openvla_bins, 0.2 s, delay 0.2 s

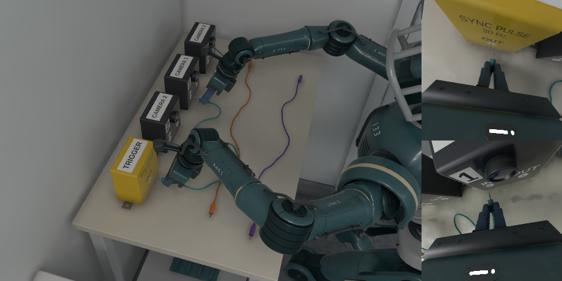R -17 -132 1411, -50 60 62, 28 -57 77, 11. L -112 104 1195, -46 49 74, 29 -71 65, 10. Base. Camera 996, 1 -68 -74

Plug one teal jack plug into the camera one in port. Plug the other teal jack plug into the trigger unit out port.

124 126 129 128 128 128 0 123 128 127 128 128 128 1 128 128 128
